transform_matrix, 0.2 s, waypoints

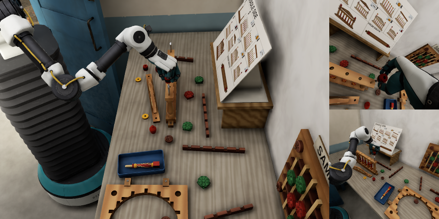R 465 -523 264, 0 0 -100, 74 -67 0, 22, tips 15 27 124, 24 63 126, 6 64 125, -10 41 59, -21 40 54. Base. Camera 42 -1302 1024, 31 61 -73, 86 -51 -6
matrix: 0.668 0.744 -0.003 0.465 0.744 -0.668 -0.004 -0.523 -0.005 0.001 -1.000 0.264; gripper: 0.022; thumb: 0.015 0.027 0.124; index: 0.024 0.063 0.126; middle: 0.006 0.064 0.125; ring: -0.010 0.041 0.059; little: -0.021 0.040 0.054
base: 0.000 0.000 0.000

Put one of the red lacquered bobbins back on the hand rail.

matrix: 0.667 0.745 -0.002 0.464 0.745 -0.667 -0.007 -0.524 -0.007 0.003 -1.000 0.258; gripper: 0.007; thumb: 0.016 0.034 0.123; index: 0.024 0.060 0.125; middle: 0.006 0.060 0.124
